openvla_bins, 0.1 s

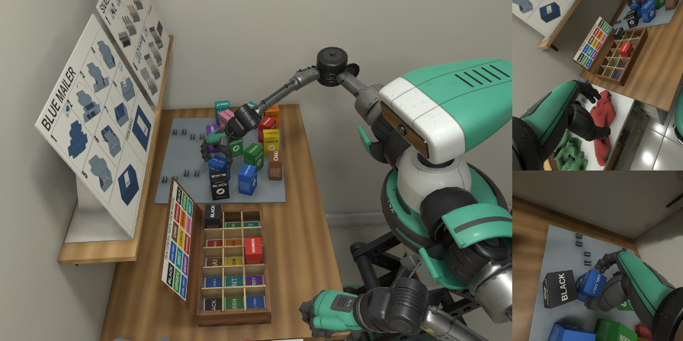R -122 -31 1413, 1 74 67, -88 -32 36, 63, tips 15 8 125, 23 87 126, 7 86 125, -10 40 66, -22 40 59. L 143 298 831, 1 74 68, 85 35 -39, 60, tips 15 -9 125, 24 -84 126, 6 -84 125, -10 -40 66, -21 -39 59. Base. Camera 1026, -1 -74 -68

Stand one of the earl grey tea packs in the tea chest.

128 129 129 128 127 128 157 128 128 128 128 129 128 128 128 128 128 128 128 128 128 128 128 128 128 128 128 128 159 128 128 128 128 128 128 128 128 128 128 128 128 128 128 128 128 128 128
